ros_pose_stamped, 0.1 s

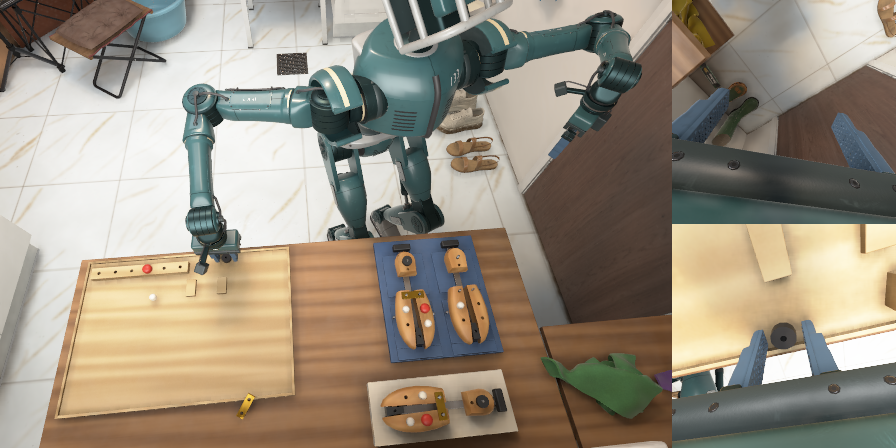R 165 -590 784, 0 1 -100, -38 -93 0, 38. L 317 322 981, -1 0 -100, -39 92 0, 110. Base. Camera 653 -509 1756, -41 21 -89, 43 90 2
right_pose: {position: {x: 0.1654, y: -0.5903, z: 0.7837}, orientation: {x: -0.982, y: 0.191, z: 0.003, w: 0.002}}
right_gripper: {position: 0.0377}
left_pose: {position: {x: 0.3175, y: 0.3216, z: 0.9807}, orientation: {x: 0.199, y: -0.980, z: 0.000, w: 0.004}}
left_gripper: {position: 0.1100}
base: {forward: 0.0000, left: 0.0000, turn_left: 0.000}

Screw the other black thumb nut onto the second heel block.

right_pose: {position: {x: 0.1656, y: -0.5902, z: 0.7839}, orientation: {x: -0.982, y: 0.191, z: 0.005, w: -0.002}}
right_gripper: {position: 0.0000}
base: {forward: 0.0000, left: -0.0001, turn_left: 0.000}
